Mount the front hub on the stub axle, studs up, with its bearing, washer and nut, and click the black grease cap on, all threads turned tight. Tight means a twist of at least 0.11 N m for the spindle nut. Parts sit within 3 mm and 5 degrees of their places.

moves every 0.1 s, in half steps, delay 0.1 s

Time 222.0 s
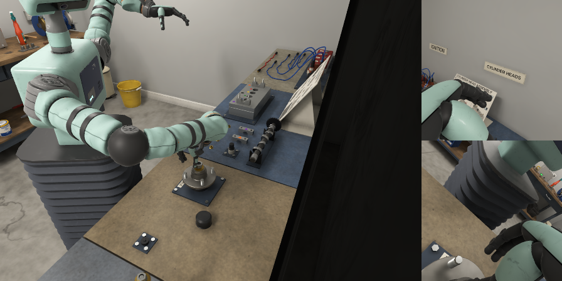C535 R480656434501600500416501554037t519513605i518563605m503562605e453593373 L466559516548552429414512450081t513510603i518411604m503411605e380545594

R525498518500476500500t493504499
R532498502500476500500t493499500
R533500487500478500500t494495501
R523500471500478500500t497492501
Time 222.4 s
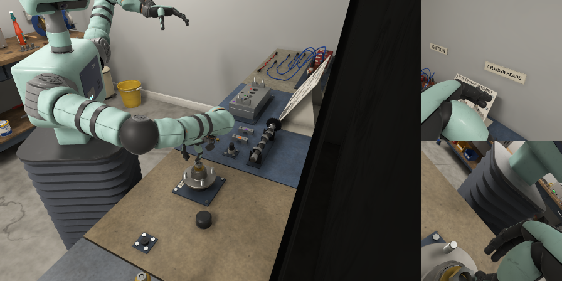C535 R485655437500600500407500538025t511524603i518563605m503562605e457592382 L466559517548552429414511450081t513510603i518411604m503411605e380545594

R507500461500478500500t500491502
R492498461499478498500t503492501
R478498466499478498500t506496501
R468498479500478500500t507500501
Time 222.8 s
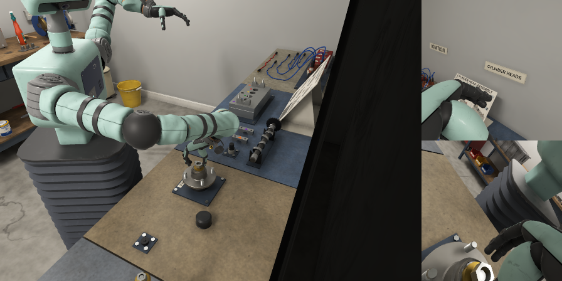C535 R486656430500600500402500521038t507511604i518563605m503562605e458589383 L467559517548552429414511450081t513510603i518411604m503411605e380545594

R463496496500478500500t506504500
R467498511500478500500t503507500
R476498522500478500500t500509499
R495498529500476500500t497508499
